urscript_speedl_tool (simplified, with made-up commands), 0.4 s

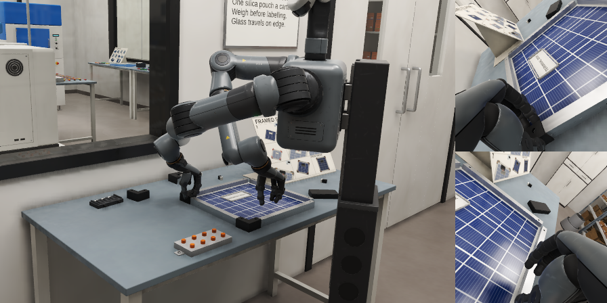R 160 545 1539, 0 100 1, 76 0 66, 39, tips 17 19 124, 26 75 125, 6 74 125, -13 40 66. L -114 585 1680, 0 100 0, -69 0 -73, 21, tips 16 -25 124, 25 -61 125, 6 -63 125, -14 -42 56. Base. Camera 620, 1 24 97, 100 -4 0

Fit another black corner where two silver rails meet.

right: speedl(in_tool([0.000, 0.000, 0.000, 0.00, 0.00, 0.00]), a=5)
right: rq_move(151)
right: set_thumb([0.000, 0.000, 0.000])
right: set_index([0.000, 0.000, 0.000])
right: set_middle([0.000, 0.000, 0.000])
right: set_ring([0.000, 0.000, 0.000])
left: speedl(in_tool([0.005, 0.011, -0.034, 0.00, 0.00, -0.01]), a=5)
left: rq_move(171)
left: set_thumb([0.000, 0.017, 0.001])
left: set_index([0.002, -0.023, 0.000])
left: set_middle([0.000, -0.020, 0.001])
left: set_ring([0.000, 0.001, 0.006])
set_base([0.000, 0.000, 0.000])
